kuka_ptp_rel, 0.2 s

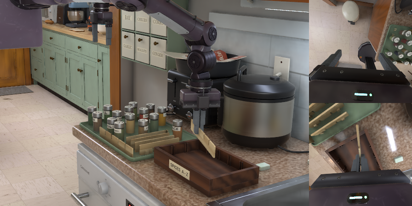R joints 96 66 -122 82 -63 6 40, 468 -461 105, 0 0 -100, 91 -41 0, 3. L joints 124 41 -126 98 -74 23 142, 511 241 291, 0 0 -100, 0 -100 0, 110. Torso joints 931. Base. Camera -370 -1468 527, 54 80 -25, 83 -55 1

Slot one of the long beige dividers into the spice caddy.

R: PTP_REL {A1 0.95, A2 0.37, A3 -1.40, A4 -0.30, A5 0.56, A6 0.56, A7 -8.79}
R: GRIP(0.0)
L: PTP_REL {A1 -0.03, A2 0.00, A3 -0.02, A4 -0.05, A5 0.02, A6 0.00, A7 -0.04}
